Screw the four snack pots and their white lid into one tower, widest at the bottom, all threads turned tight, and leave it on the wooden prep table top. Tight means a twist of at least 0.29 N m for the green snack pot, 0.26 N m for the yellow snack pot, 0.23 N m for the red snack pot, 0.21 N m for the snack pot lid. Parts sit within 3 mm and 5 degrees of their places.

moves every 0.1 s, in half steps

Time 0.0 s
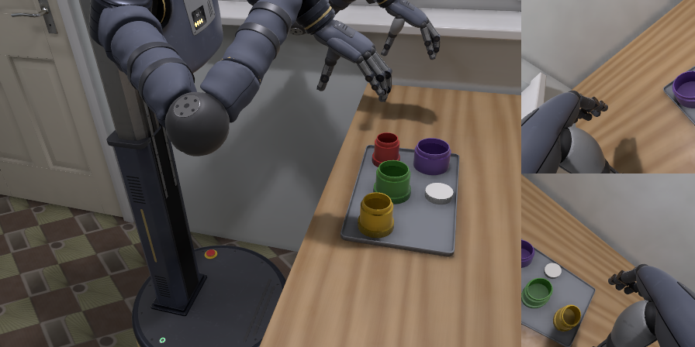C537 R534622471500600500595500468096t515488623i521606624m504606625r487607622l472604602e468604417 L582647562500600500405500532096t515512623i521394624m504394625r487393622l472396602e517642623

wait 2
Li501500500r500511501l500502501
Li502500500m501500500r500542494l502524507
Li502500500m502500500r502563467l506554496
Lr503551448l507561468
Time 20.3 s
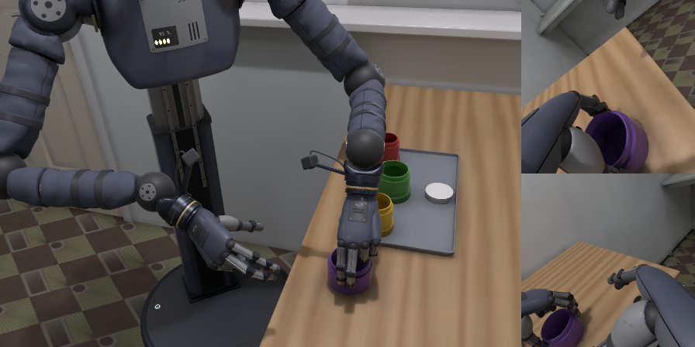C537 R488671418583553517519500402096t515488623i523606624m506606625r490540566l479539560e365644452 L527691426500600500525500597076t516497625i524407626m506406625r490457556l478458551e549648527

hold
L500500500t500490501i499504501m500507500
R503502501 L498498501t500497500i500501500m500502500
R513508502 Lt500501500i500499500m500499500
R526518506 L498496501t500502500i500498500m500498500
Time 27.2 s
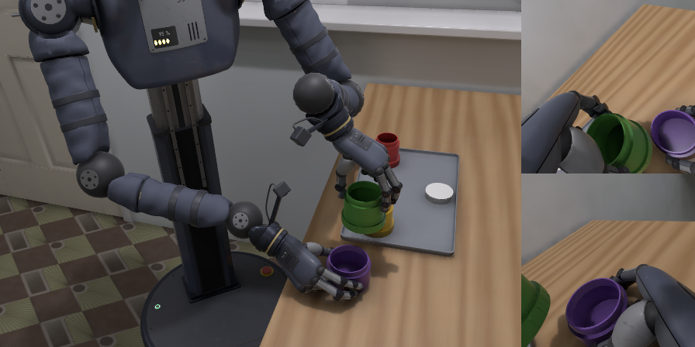C537 R526697426583553516519500402077t515500625i523591626m506592625r490543556l478542551e406658466 L536665442500600500412500547069t515494625i523410626m506410625r490457556l478458551e535655520

L478510457499460498500e372530434
R500500500500500500500 L468516442500458500500e374512426
L464520435502462499500e406492429
L475526452502478499500e446490457
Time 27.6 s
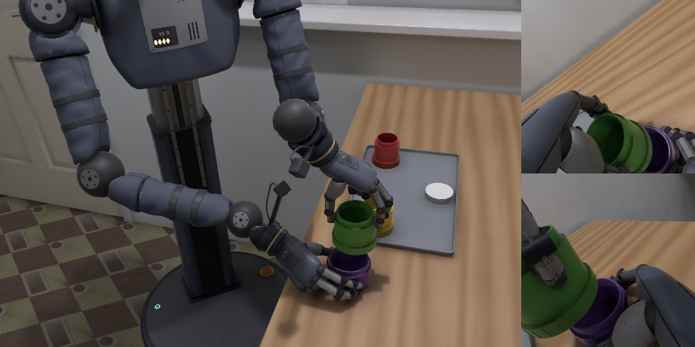C537 R526697426583553516519500402077t515500625i523591626m506592625r490543556l478542551e406658466 L530667431500600500402500518069t515494625i523410626m506410625r490457556l478458551e511658504

L489528476
L499518494
Lt499482499i500506500
L500500500498500501500
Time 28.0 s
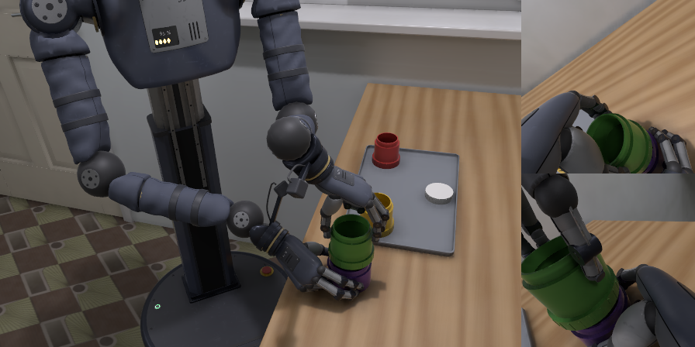C537 R526697426583553516519500402077t515500625i523591626m506592625r490543556l478542551e406658466 L528672426500600500401500512069t515494625i524410626m506410625r490457556l478458551e508658502

hold
L499502498t500477498i499509500m500514499
L499506498t501470496i499513500m500517498
L496510497t501469496
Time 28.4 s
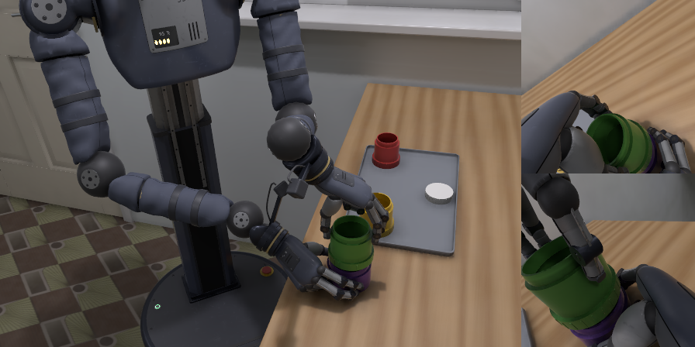C537 R526697426583553516519500402077t515500625i523591626m506592625r490543556l478542551e406658466 L527672426500600500401500512068t515494625i524411626m506410625r490457556l478458551e508658502

L497516499t501468496i499514500m500519498
L499518498m500519497
L500516500
R500502500 L500516500500506500500
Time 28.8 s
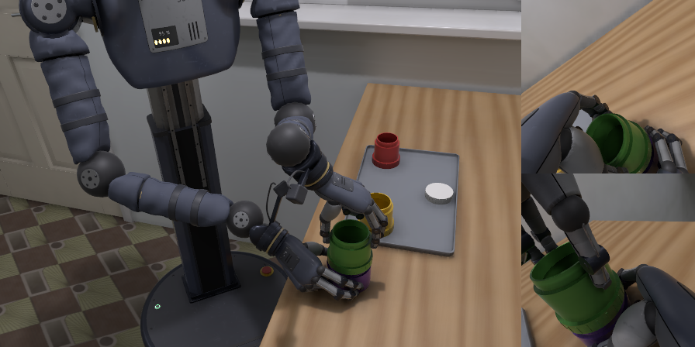C537 R526697426583553516519500402077t515500625i523591626m506592625r490543556l478542551e406658466 L527675426500600499401500512068t514494625i524411626m507410625r490457556l478458551e507658503

L501516502500524500500t503468495
L501516502502548499500
L503508501499574498500e561512555
L503506501500592500500e600500564
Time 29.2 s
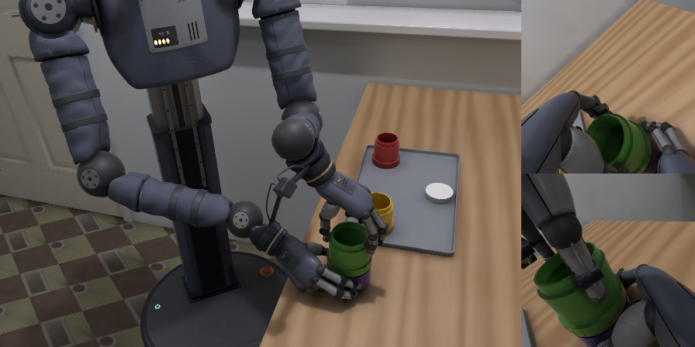C537 R526697426583553516519500402076t515500625i523592626m506592625r490543556l478542551e406658466 L527676426500600500410500543068t515494624i524412626m506411625r490457556l478458551e514660510

L503506501500600500500e609488565
L503506501500594500500
L502506499500570500500i498512500m500516498
L502506499498546501500
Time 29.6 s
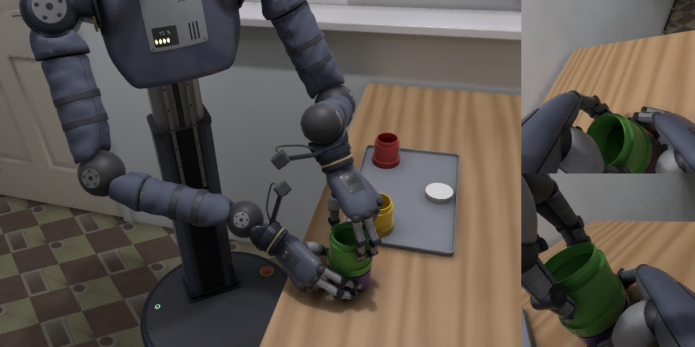C537 R526697426583553516519499402076t515500625i523592625m506592625r490543556l478542551e406658466 L527676426500600500454500589068t516495624i524412626m506411625r490457556l478458551e532657521

L502506499498536501500
L502506499500534500500
L503506498500534500500
L503506498500544500500
